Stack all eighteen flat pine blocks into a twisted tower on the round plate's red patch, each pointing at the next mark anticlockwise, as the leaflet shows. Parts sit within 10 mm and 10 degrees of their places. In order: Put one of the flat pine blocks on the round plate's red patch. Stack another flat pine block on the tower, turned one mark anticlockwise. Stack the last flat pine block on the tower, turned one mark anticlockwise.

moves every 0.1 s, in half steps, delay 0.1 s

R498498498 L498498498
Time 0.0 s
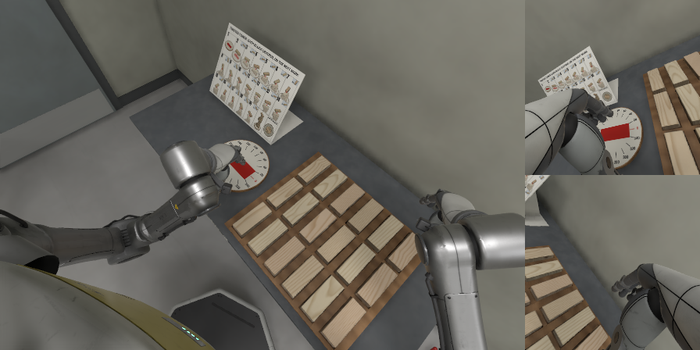C559 R592649306500600500543500590104t509490633i525612635m507613635r489613631e581646209 L475661343500600500458500409104t509510633i525388635m506387635r489387631e408674301

B499505502
B498518506
B496534511
B494546515
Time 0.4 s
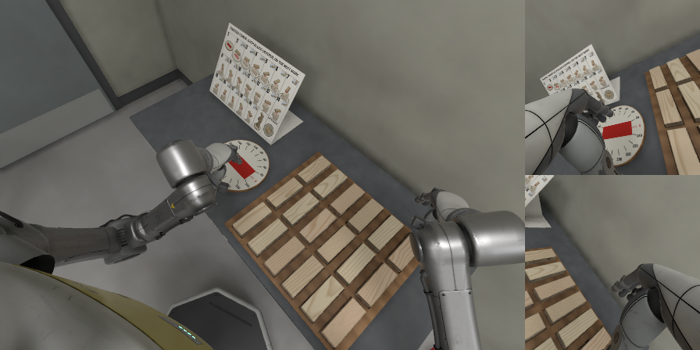C559 R586650310499600500541500591104t509490633i525612635m507613635r489613631e574646214 L468661345500600500459500409104t509510633i525388635m506387635r489387631e400674303

B493552518
B493550517
R504500496 B494541514
B496526509
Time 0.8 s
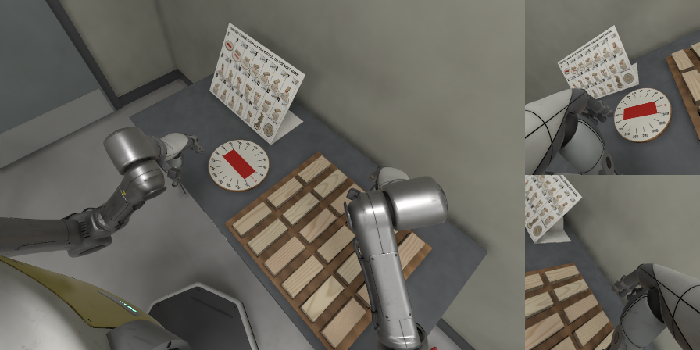C559 R559648323500600500537500593104t509490633i525612635m507613635r489613631e555646225 L440661353501600499463500407104t509510633i525388635m506387635r489387631e377674306

hold
hold
hold
hold
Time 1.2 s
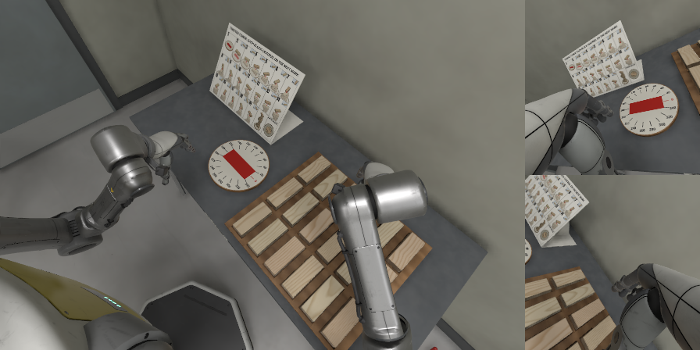C559 R559649324499600500536500593104t509490633i525612635m507613635r489613631e553646227 L439661353500600500464500407104t509510633i525388635m506387635r489387631e375674307

hold
hold
hold
hold
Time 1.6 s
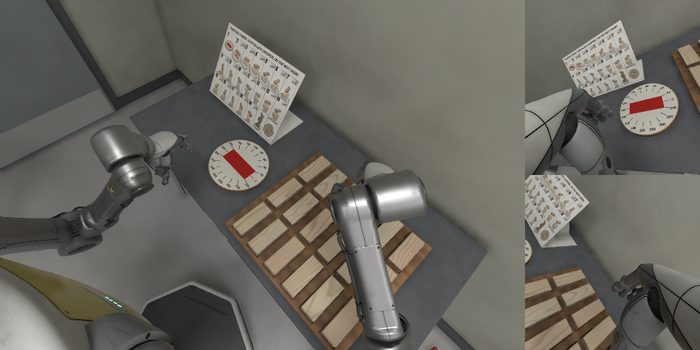C559 R557649324500600500536500593104t509490633i525612635m507613635r489613631e553646227 L438661353500600500464500407104t509510633i525388635m506387635r489387631e374674307

hold
hold
hold
hold
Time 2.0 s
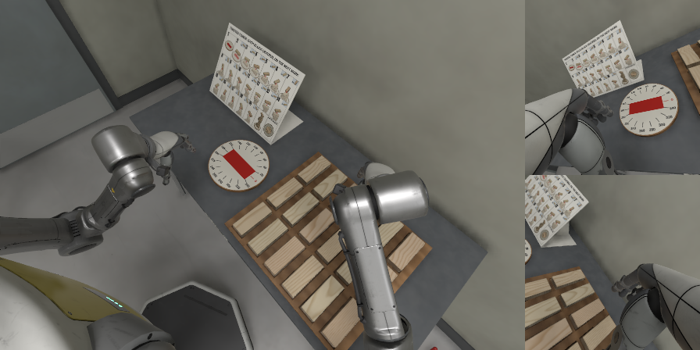C559 R558649324500600500536500593104t509490633i525612635m507613635r489613631e553646227 L438661353500600500464500407104t509510633i525388635m506387635r489387631e374674307

Rr499483501
Rr499454491
Ri501500500r500435460
Rr501453443
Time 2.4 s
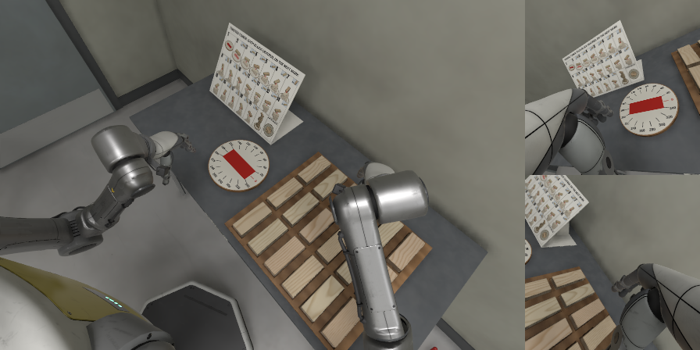C559 R558649324500600500536500593104t509490633i525612635m507613635r488563618e553646227 L438661353500600500464500407104t509510633i525388635m506387635r489387631e374674307

Rr502481454
hold
Rr500500494
Rt500503501i500499501m500499500r500500498
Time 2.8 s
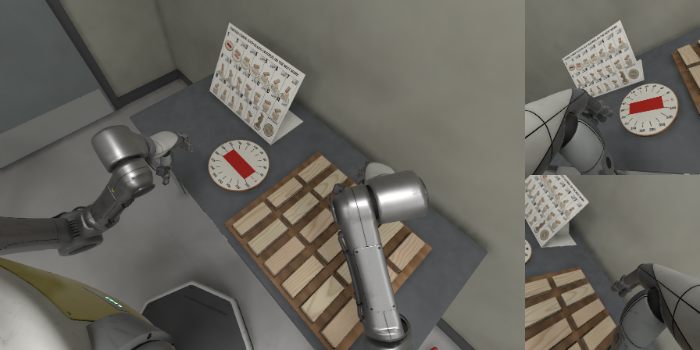C559 R558649324500600500536500593104t509490633i526612635m507613635r489544572e553646227 L438661353500600500464500407104t509510633i525388635m506387635r489387631e374674307

R495506508500496500500t501506501i500495501m500496500 L484498503500498500500
R491520519500492500500t501509501i500492501m500492500 L465498510500496500500
R475544524500482500500t502510500i500491500m500490500 L437500522500492500500
R457566521500472500500t502509500i500497498m500489500 L414500531500488500500
